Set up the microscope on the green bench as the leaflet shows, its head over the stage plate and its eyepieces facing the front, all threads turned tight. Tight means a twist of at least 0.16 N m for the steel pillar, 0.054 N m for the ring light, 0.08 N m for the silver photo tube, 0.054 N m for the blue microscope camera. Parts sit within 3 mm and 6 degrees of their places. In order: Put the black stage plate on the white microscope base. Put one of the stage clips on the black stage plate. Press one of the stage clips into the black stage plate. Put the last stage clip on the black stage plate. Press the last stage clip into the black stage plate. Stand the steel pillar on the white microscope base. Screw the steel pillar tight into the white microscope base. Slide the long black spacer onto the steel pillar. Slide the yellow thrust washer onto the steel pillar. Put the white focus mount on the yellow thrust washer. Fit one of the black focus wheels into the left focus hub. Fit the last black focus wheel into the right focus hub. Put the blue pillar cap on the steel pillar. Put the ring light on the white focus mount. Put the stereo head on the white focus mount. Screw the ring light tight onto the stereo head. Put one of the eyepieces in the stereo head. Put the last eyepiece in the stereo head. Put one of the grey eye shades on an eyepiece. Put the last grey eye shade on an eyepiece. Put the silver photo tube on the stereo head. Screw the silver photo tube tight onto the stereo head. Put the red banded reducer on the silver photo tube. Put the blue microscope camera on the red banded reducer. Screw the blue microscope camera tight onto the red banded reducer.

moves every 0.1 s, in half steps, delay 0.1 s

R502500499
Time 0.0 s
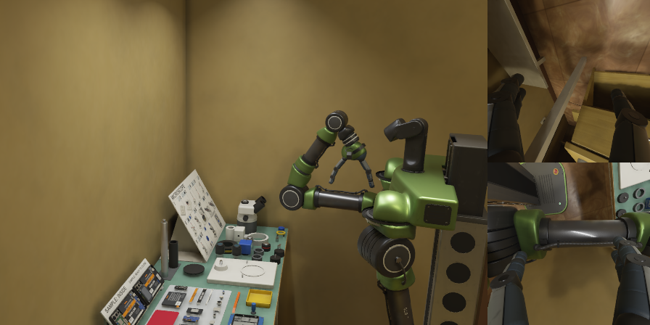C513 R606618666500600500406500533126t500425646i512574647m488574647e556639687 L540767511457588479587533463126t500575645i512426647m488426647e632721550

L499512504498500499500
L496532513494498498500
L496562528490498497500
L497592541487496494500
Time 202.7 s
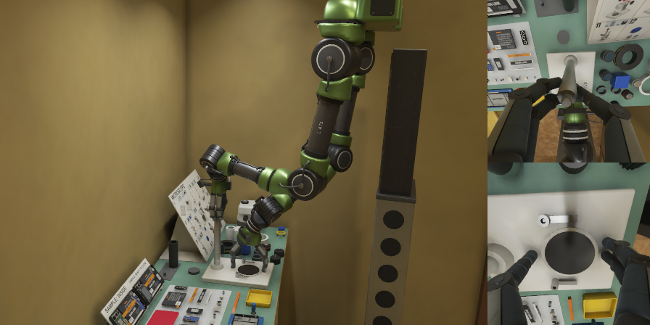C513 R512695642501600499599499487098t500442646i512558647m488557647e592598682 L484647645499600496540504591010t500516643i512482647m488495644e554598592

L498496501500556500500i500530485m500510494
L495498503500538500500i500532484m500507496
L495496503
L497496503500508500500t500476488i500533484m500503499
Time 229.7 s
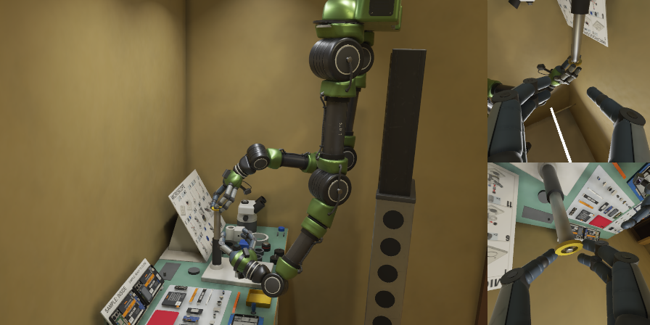C513 R481639646450574455550482415032t500475645i512528647m488520646e598599687 L498652612471462588406494466054t500536645i512465646m488465646e571599585

R502500501499500502500
R502502501
R502504501
R502504501
R502504501
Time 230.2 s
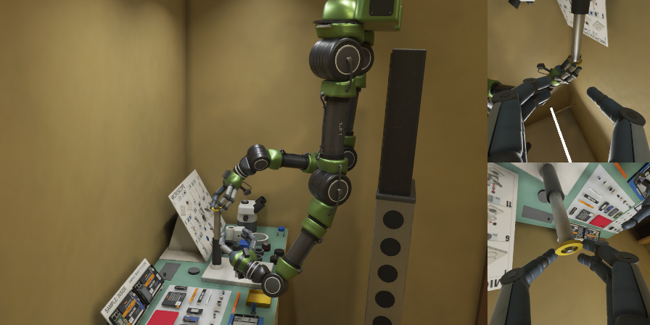C513 R481640646450574454550482415032t500475645i512528647m488520646e599599687 L498652612471462588406494466054t500536645i512465646m488465646e571599585

R502504501
hold
hold
hold
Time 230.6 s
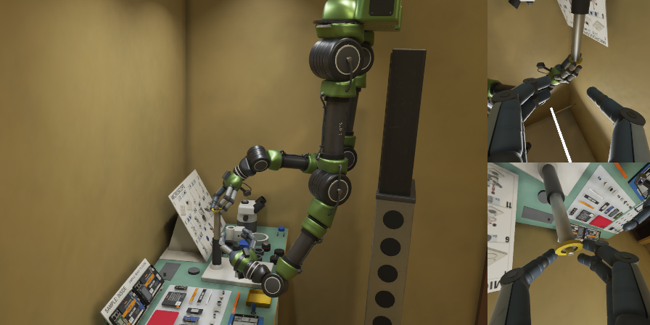C513 R481640646450574454550482415032t500475645i512528647m488520646e599599687 L498652612471462588406494466054t500536645i512465646m488465646e571599585

R502506501
R502516501
R502530501
R502542501
R502554499
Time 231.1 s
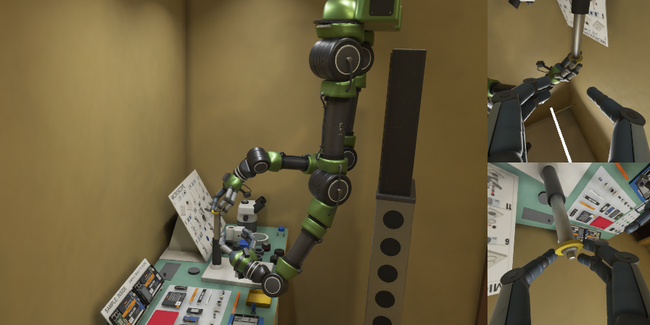C513 R481643646450574455550482415032t500475645i512528647m488520646e598599687 L498652612471462588406494466054t500536645i512465646m488465646e571599585

R504562499
R502568499
R502570501
R502570501
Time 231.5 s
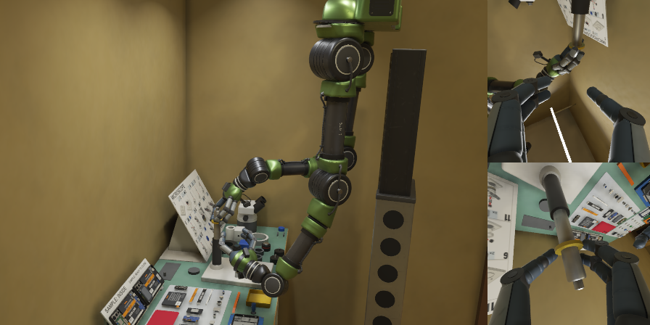C513 R481656646450574454550482415032t500475645i512527647m488520646e598599687 L498652612471462588406494466054t500536645i512465646m488465646e571599585

R504566501t500505500i500490498
R504554499
R502540499
R502522499
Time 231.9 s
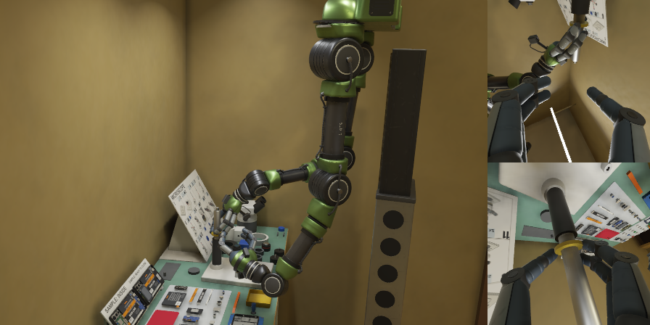C513 R481665646450574454550482415032t500474646i512527647m488520646e596599686 L498652612470462588406494466054t500536645i512465646m488465646e571599585

hold
hold
hold
Rt500503499i500495499 L502498499
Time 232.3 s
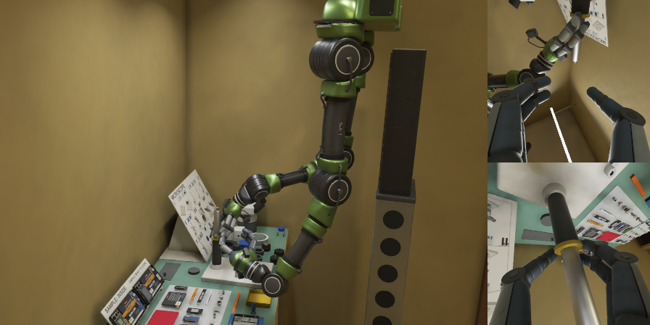C513 R481667646450574455550482415033t500474646i512527647m488520646e595599686 L498652612471462588406494466054t500536645i512465646m488465646e571599585

Rt500501500i500499500
Rt500498500i500502500m500502500
Rt500497500i500503500m500503500
Rt500496500i500504500m500505500
Rt500492500i500507500m500510501
R502498501t500488500i500511500m500516501
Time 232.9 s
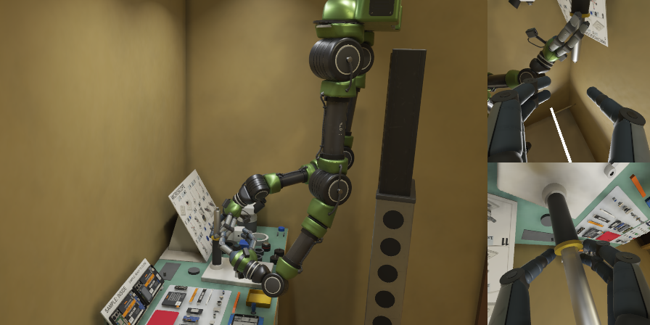C513 R481667646450574455550482415040t500471646i512531647m488524646e595599686 L498652612471462588406494466054t500536645i512465646m488465646e571599585

Ri500508500
Rm500509500
hold
hold
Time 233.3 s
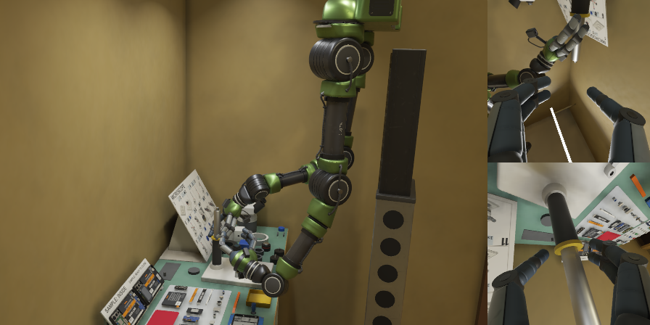C513 R481667646450574455550482415062t500460646i512539647m488538647e595599686 L498652612471462588406494466054t500536645i512465646m488465646e571599585

hold
R507490506
R518476516
R532460526498500499500
R542448535496504501500
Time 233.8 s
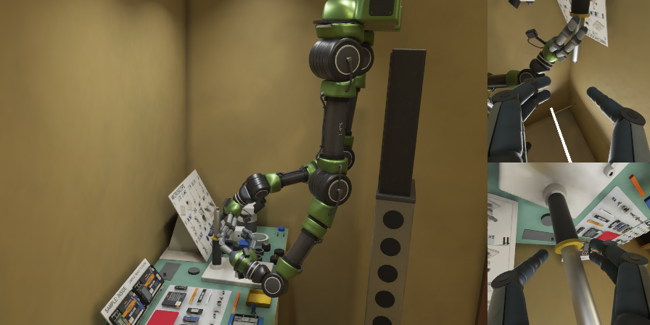C513 R482665647450574455550482415062t500460646i512539647m488539647e599599688 L498652612471462588406494466054t500536645i512465646m488465646e571599585

R552450544487514500500
R560464553473534498500
R558480559461550499500
R549490562451564498500
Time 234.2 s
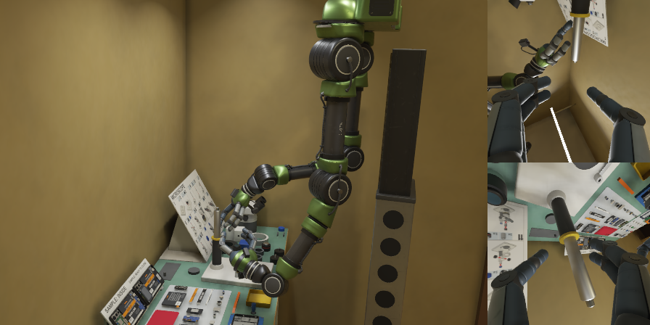C513 R491657655445569454540474412062t500460646i512539647m488539647e611599692 L499652612471462588406494466054t500536645i512465646m488465646e571599585

R536496563449568498500
R524500561449570496500
R516502559449570496500
R512504558449570496500
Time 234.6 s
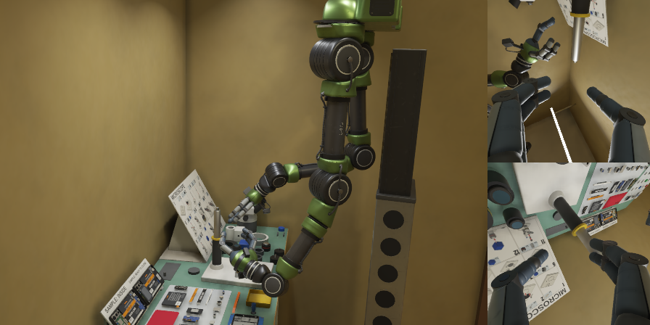C513 R496657666429557460505447415062t500460646i512539647m488539647e620598693 L499652612471462588406494466054t500536645i512465646m488465646e571599585

R509504557449572496500
R507504556452572494500
R505504556452572494500
R505504556452572494500
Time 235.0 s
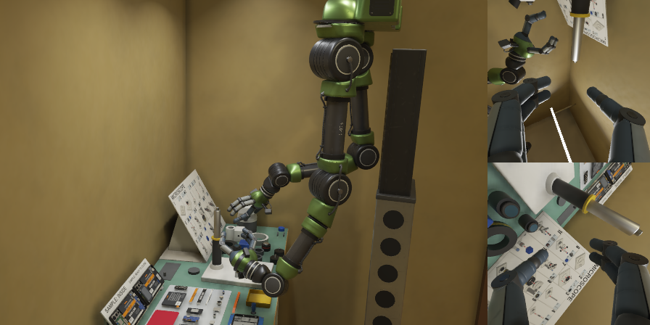C513 R497657677416550480469424444062t500460646i512539647m488539647e622597692 L499652612471462588406494466054t500536645i512465646m488465646e571599585

R505506556452572494500
R505506556452572494500
R505506556452572494500
R503506555452572494500
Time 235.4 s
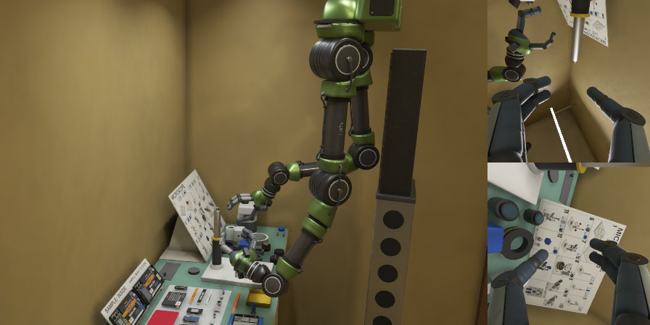C513 R498658686413549499452415480062t500460646i512539647m488539647e621598691 L499652612471462588406494466054t500536645i512465646m488465646e571599585

R505504556452572492500
R505506556452572492500
R505506556452572492500
R505506556452572492500
